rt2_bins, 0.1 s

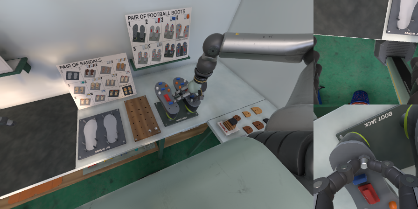R 442 -364 149, 1 1 -100, 34 94 1, 8, tips 0 -16 145, 23 103 128, 0 9 143, -23 104 128. L 453 424 333, 0 0 -100, 0 -100 0, 126, tips 0 76 145, 23 -74 147, 0 -74 147, -23 -74 147. Base. Head -21 53. Camera 123 -26 661, 56 -22 -80, -36 -93 0

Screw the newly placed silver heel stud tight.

0 128 128 128 128 128 88 255 128 129 128 128 128 128 128 128 128 128 128 128 128 128 128 128 128 128 0 128 128 128 128 128 128 128 128 128 128 128 128 128 128 128 128 128
